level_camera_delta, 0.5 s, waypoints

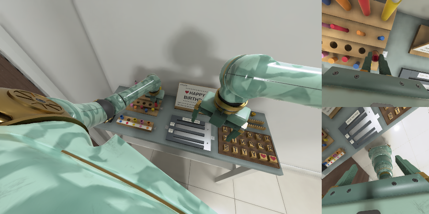R 165 358 195, 0 100 0, 81 0 -59, 110. L -33 625 534, 4 98 18, 97 0 -26, 20. Base. Camera 1488, 0 79 62, 100 0 0

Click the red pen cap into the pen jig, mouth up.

R500500500 L440464458499500500480 B500500500
